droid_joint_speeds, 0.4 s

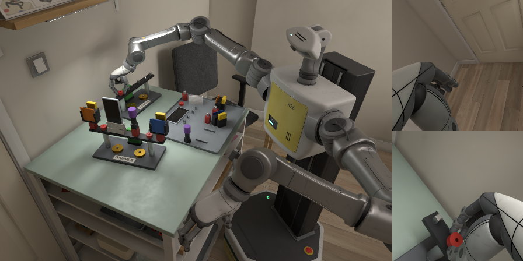R joints 95 90 -112 68 -78 42 -157, 664 -629 138, -1 0 -100, 90 -43 0, 18, tips 16 34 133, 26 68 135, 6 69 134, -11 44 68. L joints 66 86 -48 126 72 -76 60, 604 339 233, 0 0 -100, -100 0 0, 104, tips 9 10 133, 25 -112 135, 6 -113 135, -11 -113 131. Torso joints 626. Base. Camera 784 713 872, -30 -74 -61, -93 38 0

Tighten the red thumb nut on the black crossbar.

[0.36, -0.28, -0.36, 0.01, -0.70, 0.59, 1.80, 0.97, -0.003, -0.017, 0.012, 0.000, 0.009, 0.005, 0.000, 0.009, 0.007, 0.000, 0.003, -0.010, 0.00, 0.00, 0.00, 0.00, 0.00, 0.00, 0.00, 0.00, 0.000, 0.000, 0.000, 0.000, 0.000, 0.000, 0.000, 0.000, 0.000, 0.000, 0.000, 0.000, 0.000, 0.000, 0.000, 0.000]
